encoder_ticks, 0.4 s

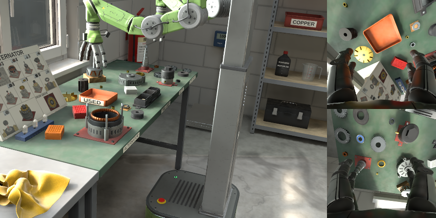R joints 35 -26 84 54 123 145 -15, 400 -416 242, 0 0 -100, -23 97 0, 126, tips 18 -74 147, 18 74 147, -18 74 147, -18 -74 147. L joints -4 -7 63 50 51 -135 25, 523 168 197, 0 0 -100, -87 49 0, 126, tips 18 74 146, 18 -74 147, -18 -74 146, -18 74 147. Torso joints 781. Base. Camera -275 1631 614, 27 -90 -36, -95 -31 8
2442,1751,3003,2658,3442,3695,1874,126,18,-74,147,18,74,147,-18,74,147,-18,-74,147,2006,1968,2769,2621,2624,507,2330,126,18,74,146,18,-74,147,-18,-74,146,-18,74,147,781,0,0,2048

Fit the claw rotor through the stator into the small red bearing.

2442,1749,3004,2660,3442,3696,1874,126,18,-74,147,18,74,147,-18,74,147,-18,-74,147,2006,1965,2770,2623,2625,506,2330,126,18,74,146,18,-73,147,-18,-74,146,-18,74,147,781,65,-107,2051
